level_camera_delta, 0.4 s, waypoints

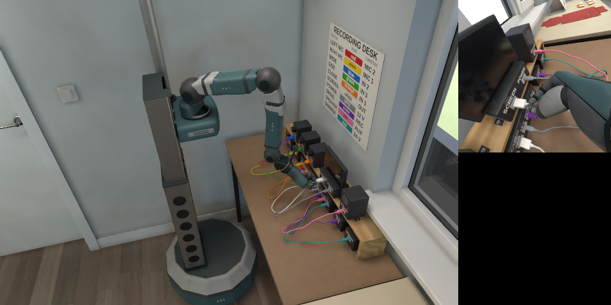R 290 1080 1165, 73 58 35, 19 33 -93, 0, tips 15 41 123, 16 55 124, 6 44 67. Base. Camera 1219, -5 60 80, 100 9 0

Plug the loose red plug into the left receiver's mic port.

R511499502500499500501t501497501i500502500m500500503 B500500500
